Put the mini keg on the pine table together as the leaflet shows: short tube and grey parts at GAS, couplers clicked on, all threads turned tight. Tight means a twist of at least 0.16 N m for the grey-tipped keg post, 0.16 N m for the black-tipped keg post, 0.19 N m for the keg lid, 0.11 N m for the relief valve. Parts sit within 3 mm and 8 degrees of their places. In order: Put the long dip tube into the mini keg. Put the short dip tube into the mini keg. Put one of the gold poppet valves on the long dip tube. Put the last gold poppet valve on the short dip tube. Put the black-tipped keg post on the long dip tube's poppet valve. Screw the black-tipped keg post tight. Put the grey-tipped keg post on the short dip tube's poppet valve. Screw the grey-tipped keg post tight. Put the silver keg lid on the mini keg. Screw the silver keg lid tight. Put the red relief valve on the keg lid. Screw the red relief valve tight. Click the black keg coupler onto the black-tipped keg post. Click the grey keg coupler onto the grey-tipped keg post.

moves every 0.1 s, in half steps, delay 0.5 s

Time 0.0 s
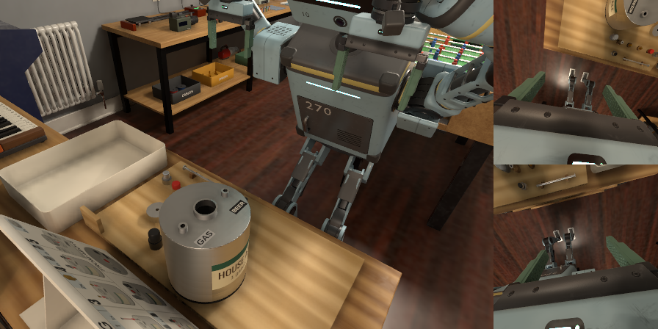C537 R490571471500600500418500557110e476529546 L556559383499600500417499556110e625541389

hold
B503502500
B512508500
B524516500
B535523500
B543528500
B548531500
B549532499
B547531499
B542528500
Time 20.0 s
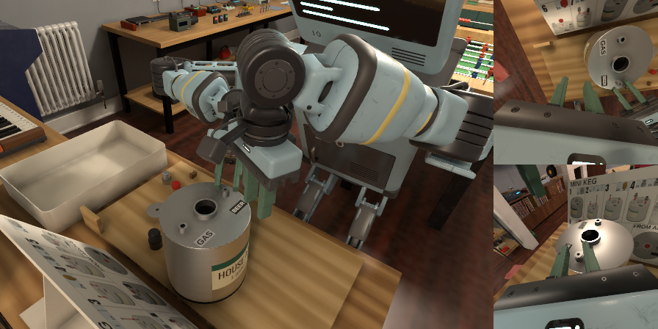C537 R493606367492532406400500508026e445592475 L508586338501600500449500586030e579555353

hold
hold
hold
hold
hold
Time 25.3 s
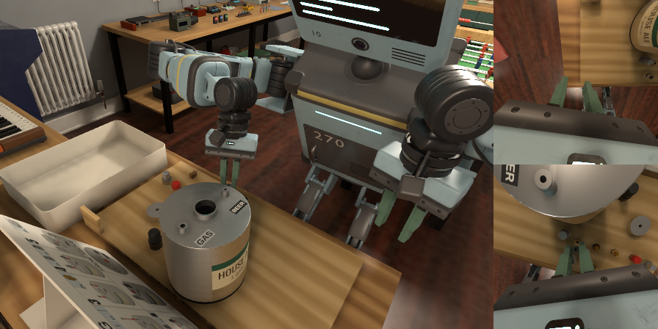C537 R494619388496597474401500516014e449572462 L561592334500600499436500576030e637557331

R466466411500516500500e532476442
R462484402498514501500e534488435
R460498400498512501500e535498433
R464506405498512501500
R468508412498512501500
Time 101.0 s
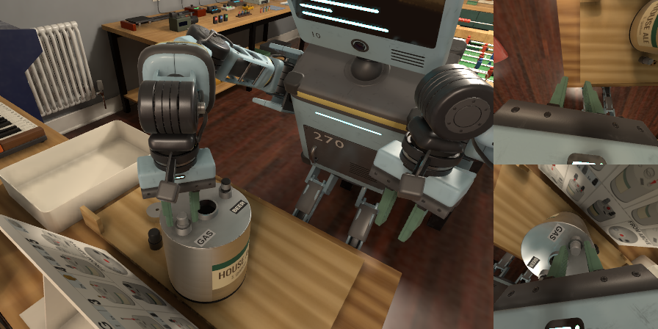C537 R476605345500600500406500466032e478557421 L561592334499600499436500576030e637557331

R500500500500394500500
R500500500500394500500
R500500500498396501500
R500500500500394500500
R500500500500394500500
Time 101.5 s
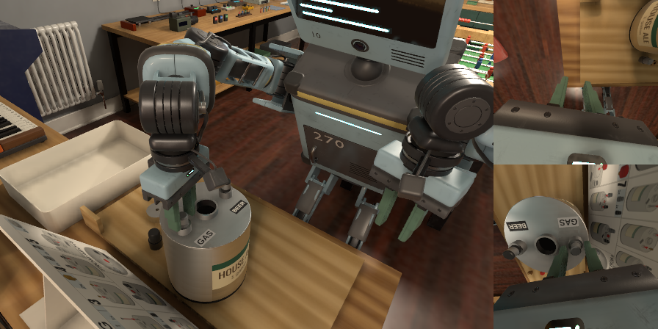C537 R475605345500600500472500404032e476559421 L561592334499600499436500576030e637557331

R502500499500402500468
R500500500500438500500
hold
hold
R499500498500506500500
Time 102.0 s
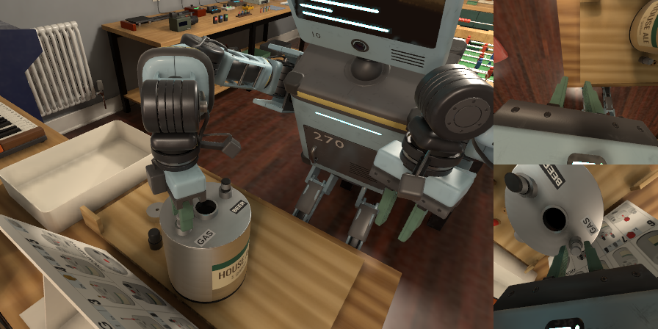C537 R476605345500600500564500423032e475562421 L561592334499600499436500576030e637557331

R499500498500540500500e504492502
R500500500500576500500
R500500500500594500500
R500500500500596500500
R500500500500596500500
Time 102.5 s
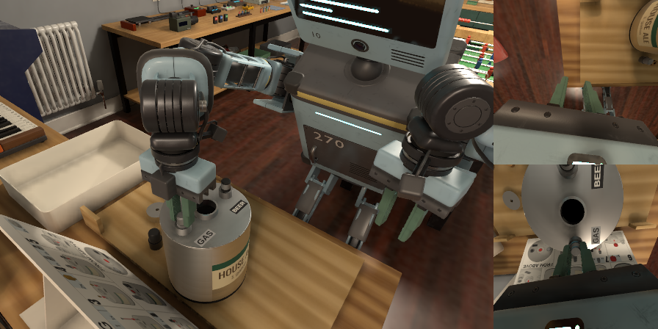C537 R476605345500600500588500452018e475563421 L561592334499600499436500576030e637557331

R500502500500594500500
R500502500500588500500
R500502500500580500500
R500502500500568500500
R498502501500556500500
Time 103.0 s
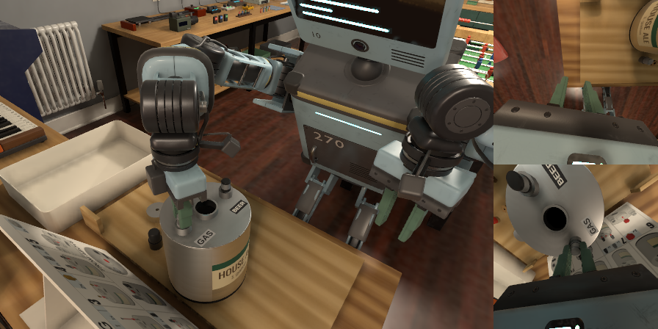C537 R476605345500600500534500406018e476560421 L561592334499600499436500576030e637557331

R498502501500542500500e504490502
R498502501500530500500
R500502500500516500500
hold
hold
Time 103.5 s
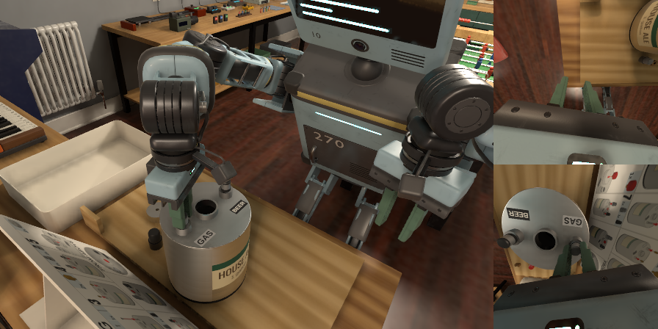C537 R476605345500600500463500407018e476559421 L561592334499600499436500576030e637557331

hold
R498502501500522500500
R498502501500542500500
R498502501500544500500
R498502501500540500500
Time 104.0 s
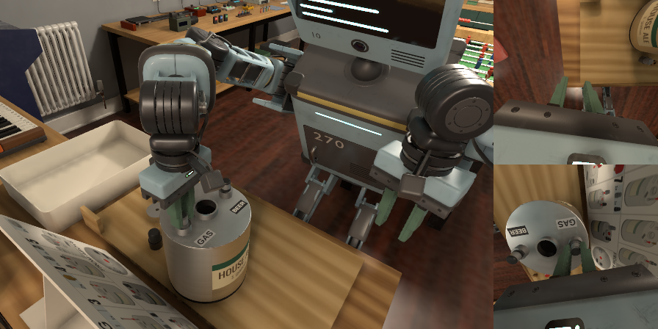C537 R476605345500600500446500416018e477558421 L561592334499600499436500576030e637557331

R500502500500532500500
R500502500500522500500
hold
R500502500500504500500
hold
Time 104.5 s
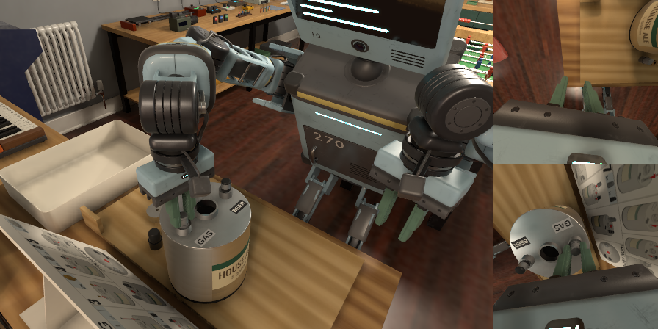C537 R475605345500600500424500435018e477557422 L561592334499600499436500576030e637557331

hold
R500502500500508500500
R500502500500512500500
R500502500500512500500
R500502500500512500500
R500502500500510500500
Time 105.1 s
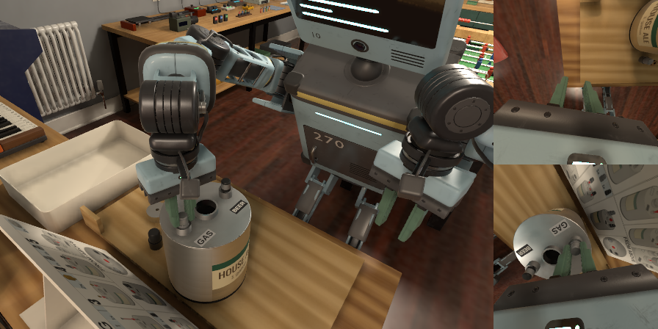C537 R476605345500600500418500443018e478557422 L561592334499600499436500576030e637557331

hold
R500502500500504500500
hold
hold
R500502500500500500516
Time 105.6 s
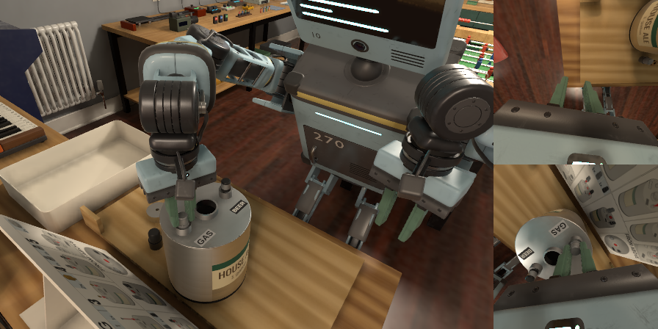C537 R476605345500600500413500450018e478557422 L561592334499600499436500576030e637557331

hold
hold
hold
hold
hold
